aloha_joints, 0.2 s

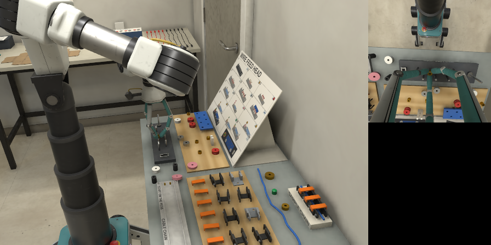R joints 69 26 -114 130 54 -79 49, 313 6 58, 0 0 -100, 46 89 0, 8, tips 0 -9 199, 9 6 199, -10 6 199. Torso joints 484. Camera 279 -1098 715, 11 87 -49, 99 -15 -5
[1.210, 0.462, -1.981, 2.276, 0.939, -1.383, 0.855, 0.05, 0.000, -0.009, 0.199, 0.009, 0.006, 0.199, -0.010, 0.006, 0.199, 0.484]

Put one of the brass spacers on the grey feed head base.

[1.201, 0.460, -1.988, 2.262, 0.928, -1.375, 0.850, 0.00, 0.000, 0.002, 0.196, -0.004, -0.001, 0.194, 0.004, -0.003, 0.194, 0.484]
